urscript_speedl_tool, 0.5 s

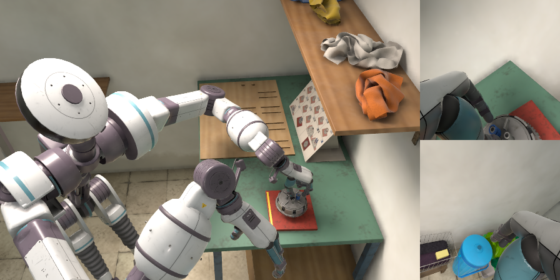R 84 893 507, 0 100 0, 75 0 -66, 119, tips 21 -14 152, 30 130 154, 6 130 155. L 305 1230 951, 5 100 1, -100 5 0, 12, tips 22 -35 153, 23 -81 155, 8 -55 90. Base. Camera 1351, -3 69 72, 100 4 0

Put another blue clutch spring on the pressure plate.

speedl(in_tool([0.000, 0.000, 0.000, 0.00, 0.00, 0.00]), a=5) # right
rq_move(0) # right
set_thumb([0.000, 0.000, 0.000]) # right
set_index([0.000, 0.000, 0.000]) # right
set_middle([0.000, 0.000, 0.000]) # right
speedl(in_tool([-0.008, -0.004, -0.065, 0.00, 0.00, 0.00]), a=5) # left
rq_move(229) # left
set_thumb([0.000, 0.000, 0.000]) # left
set_index([0.000, 0.000, 0.000]) # left
set_middle([0.000, 0.000, 0.003]) # left
set_base([0.000, 0.000, 0.000])
